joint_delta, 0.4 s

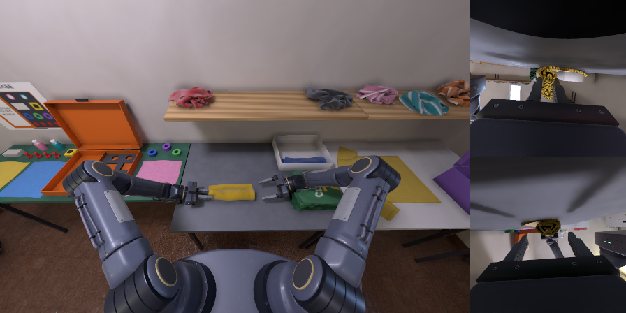R joints 32 64 10 85 35 64 36, 466 -145 48, -7 92 -38, -100 -7 0, 82. L joints 36 64 11 95 46 54 26, 450 129 35, 10 -93 -34, 99 11 0, 21. Torso joints 522. Base. Head 0 48. Camera 52 0 774, 67 0 -74, 0 -100 0

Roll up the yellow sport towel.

R484480496526500465505500 L500500500500500500500499 B500500500 E501500
